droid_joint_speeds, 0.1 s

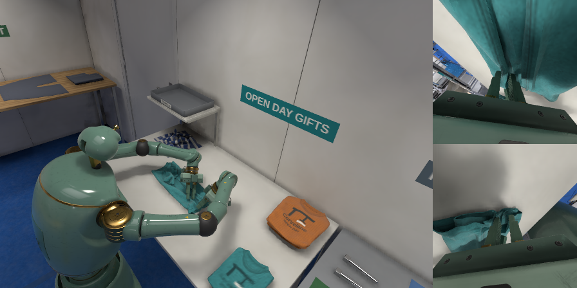R joints 105 41 -91 76 -99 125 57, 529 -209 30, -53 34 -78, -80 -50 33, 18. L joints 100 -2 -83 57 148 -95 -22, 523 -136 34, -44 -50 -74, 89 -36 -28, 18. Torso joints 153. Base. Camera -7 -887 997, 56 61 -56, 76 -65 5

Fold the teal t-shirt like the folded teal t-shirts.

[0.08, -0.03, 0.05, -0.18, -0.02, -0.06, -0.18, 0.79, 0.13, 0.08, 0.01, 0.02, -0.08, 0.00, 0.04, 0.79, 0.000, 0.000, 0.000, 0.00]
